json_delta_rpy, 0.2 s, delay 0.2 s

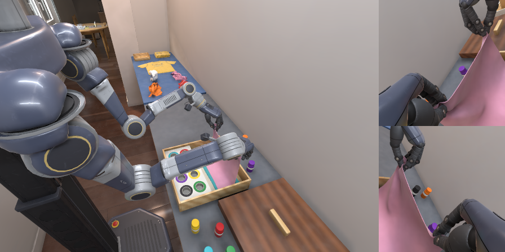R 574 -124 198, 18 6 -98, 81 56 18, 0, tips 15 41 125, 22 49 125, 9 52 127, -12 47 121, -27 49 110. L 589 90 177, 12 -15 -98, -77 61 -18, 0, tips 14 -50 121, 22 -57 127, 4 -55 125, -13 -48 122, -27 -50 109. Base. Camera 212 -505 750, 29 72 -63, 93 -38 -1

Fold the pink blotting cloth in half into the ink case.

{"right": {"position": {"x": 8.3, "y": -0.5, "z": -6.1}, "rotation": {"roll": 0.2, "pitch": 0.2, "yaw": 0.0}}, "left": {"position": {"x": 8.0, "y": -0.6, "z": -6.1}, "rotation": {"roll": 0.3, "pitch": -0.1, "yaw": 0.0}}}
